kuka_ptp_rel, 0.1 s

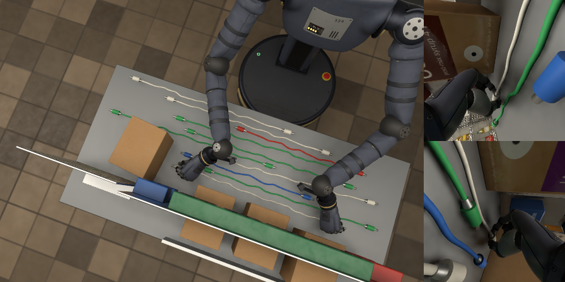R joints 39 16 -37 68 -22 -75 14, 676 -318 15, 1 -74 -67, 100 0 1, 3, tips 14 35 123, 19 60 125, 7 45 63, -10 41 57, -22 41 51. L joints 50 24 -61 66 -5 -77 28, 680 317 12, 0 74 -67, -100 0 0, 4, tips 15 -34 123, 16 -60 124, 7 -45 63, -10 -42 57, -22 -41 51. Torso joints 608. Base. Camera 735 -136 1345, -15 -7 -99, -34 94 -2

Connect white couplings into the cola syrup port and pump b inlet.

R: PTP_REL {A1 0.15, A2 0.30, A3 0.28, A4 1.33, A5 0.37, A6 -1.01, A7 -0.84}
R: GRIP(0.0)
R: SET_thumb({thumb_x 1.1, thumb_y 0.6, thumb_z -0.3})
R: SET_ring({ring_x 0.1, ring_y 1.1, ring_z -0.2})
L: PTP_REL {A1 0.30, A2 0.49, A3 0.32, A4 1.32, A5 0.38, A6 -0.96, A7 -0.66}
L: GRIP(0.0)
L: SET_thumb({thumb_x 1.2, thumb_y -2.8, thumb_z -1.5})
L: SET_index({index_x 1.1, index_y 2.8, index_z -1.7})
